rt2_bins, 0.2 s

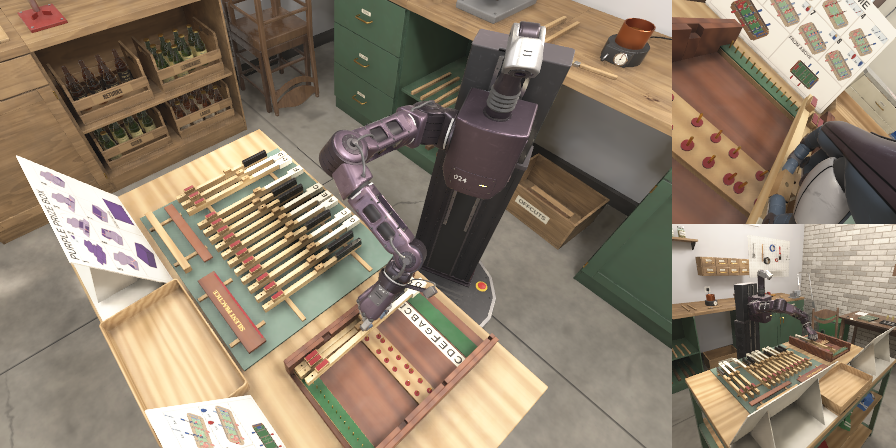R 554 -91 74, 1 0 -100, 91 -41 1, 11, tips 14 22 91, 15 54 92, 5 38 54, -9 36 48, -18 35 44. Base. Camera 967 8 967, -56 -27 -78, -44 90 0

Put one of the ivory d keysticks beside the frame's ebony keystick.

0 127 125 129 126 128 125 255 128 128 128 128 128 128 128 128 128 128 128 128 128 128 128 128 128 128
